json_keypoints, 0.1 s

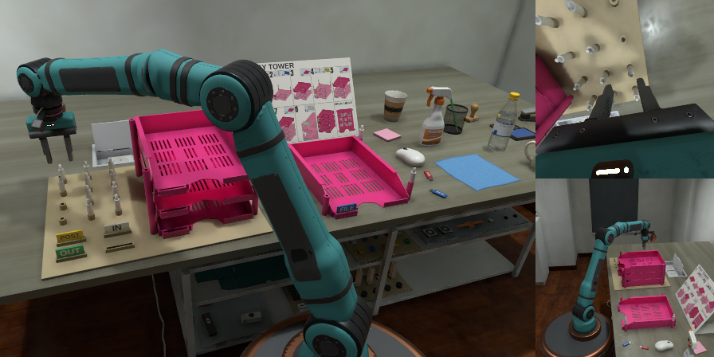R 710 506 134, 0 -1 -100, 14 99 -1, 42. Camera -483 514 734, 75 -41 -52, -46 -89 4
{"arm": {"points": [710.2, 506.5, 253.7, 705.8, 475.3, 133.9, 714.5, 536.5, 133.5]}}

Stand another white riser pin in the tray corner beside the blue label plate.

{"arm": {"points": [716.5, 520.0, 215.1, 712.3, 489.4, 95.1, 721.2, 550.6, 95.1]}}
